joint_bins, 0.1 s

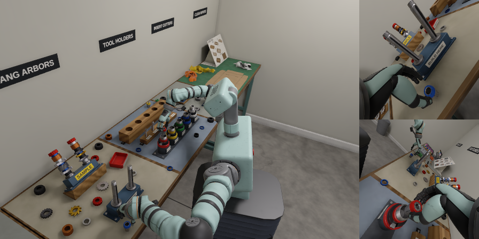R joints 55 86 -31 124 124 -73 7, 434 -214 169, 0 0 -100, 43 90 0, 24, tips 13 21 104, 20 59 105, 5 58 105. L joints 80 107 -89 129 78 -33 38, 438 331 71, 0 0 -100, -91 42 0, 43, tips 13 -11 105, 20 -67 105, 5 -67 105. Torso joints 184. Base. Camera 137 920 1002, 15 -82 -55, -97 -22 6

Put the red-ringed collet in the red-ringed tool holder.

128 127 127 128 127 128 128 29 128 128 128 128 128 128 128 128 128 128 128 128 128 128 128 128 137 128 128 128 128 128 128 128 128 128 128 128 128 128
